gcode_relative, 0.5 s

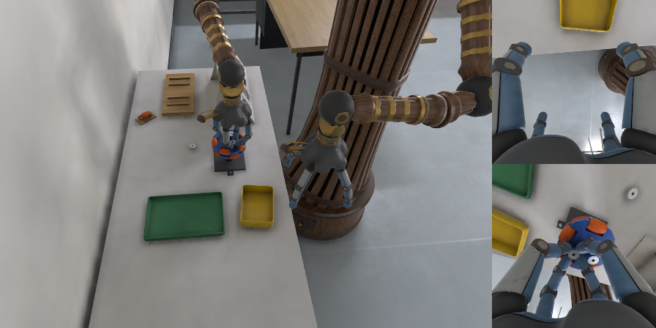R 643 -89 125, 0 0 -100, -90 -43 0, 21, tips 0 -20 178, 20 0 178, -1 20 178, -20 -1 178. L 642 265 197, 0 0 -100, 0 -100 0, 195, tips 0 110 179, 110 0 179, 0 -110 179, -110 0 179. Base. Camera 1257 544 991, -49 -45 -75, -69 72 2

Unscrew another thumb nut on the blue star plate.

T1 G91 G1 X-1.3 Y0.7 Z6.7 A-0.1 B0.1 C-32.5 S20.8
